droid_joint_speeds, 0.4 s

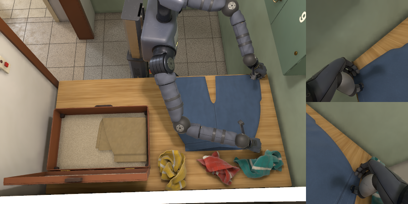R joints 34 48 -14 69 59 -64 -18, 616 -488 18, 1 0 -100, 99 16 1, 30, tips 15 24 124, 21 69 126, 4 69 125, -12 70 122, -27 72 109. L joints 89 -2 -117 62 61 -58 89, 658 -44 17, 0 0 -100, -99 -13 0, 30, tips 15 -25 124, 21 -69 126, 4 -69 126, -12 -70 122, -27 -72 109. Torso joints 651. Base. Camera 131 -814 1402, -7 35 -94, 99 14 -2

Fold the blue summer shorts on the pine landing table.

[0.01, -0.01, 0.00, -0.02, 0.00, 0.00, -0.01, 0.69, 0.000, 0.000, 0.000, 0.000, 0.000, 0.000, 0.000, 0.000, 0.000, 0.000, 0.000, 0.000, 0.000, 0.000, 0.000, -0.04, 0.01, 0.07, -0.02, -0.05, -0.03, -0.03, 0.69, 0.000, 0.000, 0.000, 0.000, 0.000, 0.000, 0.000, 0.000, 0.000, 0.000, 0.000, 0.000, 0.000, 0.000, 0.000, -0.004, 0.000, 0.000, 0.000]
